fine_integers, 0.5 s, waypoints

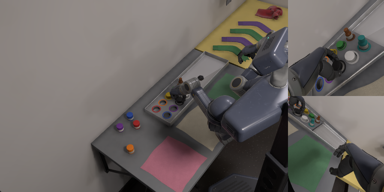R 475 -294 980, 0 0 -100, 92 40 0, 46, tips 15 16 124, 24 77 125, 7 77 125, -10 40 66, -22 39 59. L 553 121 850, 0 0 -100, -98 -22 0, 31, tips 15 -22 124, 24 -68 125, 6 -69 125, -10 -43 55, -22 -42 51. Base. Camera -513 774 2207, 64 -26 -72, -47 -87 -11
47505,-29414,98013,17226,26233,38,4606,1521,1633,12432,2391,7747,12500,670,7730,12487,-998,4042,6598,-2175,3891,5914,55343,12079,85022,24497,-19605,27,3145,1488,-2237,12436,2361,-6825,12521,612,-6939,12509,-992,-4319,5547,-2180,-4169,5070,0,0,0

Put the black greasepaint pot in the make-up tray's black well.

47507,-29402,98016,17223,26226,16,4656,1535,1577,12432,2386,7746,12488,673,7732,12488,-1004,4046,6613,-2131,3890,5838,55318,12091,84054,24501,-19605,29,3084,1480,-2084,12434,2367,-6881,12519,612,-6995,12507,-1005,-4348,5525,-2116,-4086,5125,-3,-13,0
